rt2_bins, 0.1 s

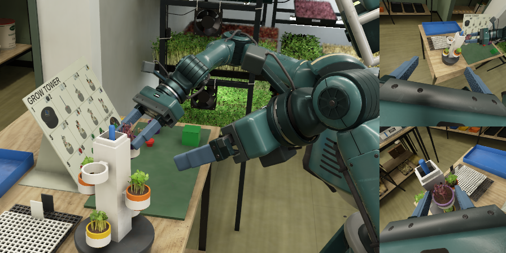R 528 -76 281, 65 52 -56, 62 -78 0, 56. L 384 271 439, 63 -54 -56, -66 -75 0, 110. Base. Camera 447 863 737, -5 -91 -41, -100 3 4

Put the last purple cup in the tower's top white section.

0 125 126 130 128 128 128 106 128 128 128 128 128 128 0 128 128 128
